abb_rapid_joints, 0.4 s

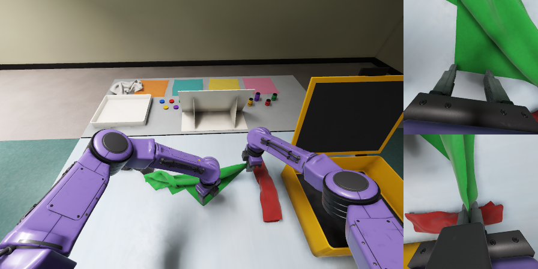R joints 78 12 71 44 -60 -79 -47, 628 -136 82, 0 0 -100, 98 21 0, 7. L joints 87 9 51 78 -68 -59 -46, 485 40 39, 0 0 -100, 77 -64 0, 57. Torso joints 814. Base. Head 9 46. Camera 130 12 791, 69 10 -72, 15 -99 0
T_ROB_R: MoveAbsJ [77.9,11.6,71.0,43.6,-60.4,-78.8,-47.2], vmax, fine, tool0;
T_ROB_R: g_MoveTo 7.0;
T_ROB_L: MoveAbsJ [87.2,9.4,51.0,78.4,-68.3,-59.1,-46.1], vmax, fine, tool0;
T_ROB_L: g_MoveTo 56.7;
Set_torso [813.7];
Set_base [0.0,0.0,0.0];
Set_head [8.6,45.8];

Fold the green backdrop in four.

T_ROB_R: g_MoveTo 0.0;
T_ROB_L: MoveAbsJ [84.2,7.2,50.3,74.4,-68.9,-57.7,-47.3], vmax, fine, tool0;
